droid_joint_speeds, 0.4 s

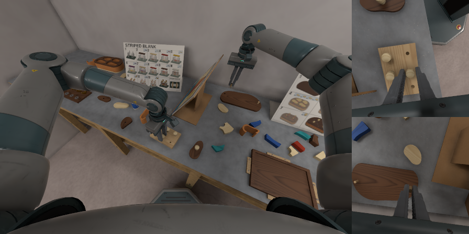R joints 91 38 -88 67 -90 92 -126, 742 -347 138, 0 0 -100, 42 91 0, 8. L joints 91 25 -106 128 -99 78 -17, 430 69 38, 0 0 -100, -86 51 0, 27. Torso joints 742. Base. Head 0 52. Camera 132 -1 580, 62 0 -79, 0 -100 0

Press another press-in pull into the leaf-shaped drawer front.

[0.02, 0.00, -0.02, 0.00, 0.02, 0.00, 0.00, 1.00, 0.11, 0.01, 0.04, 0.02, 0.13, 0.01, -0.01, 1.00, -0.006, 0.000, 0.000, 0.000, 0.00, 0.00]
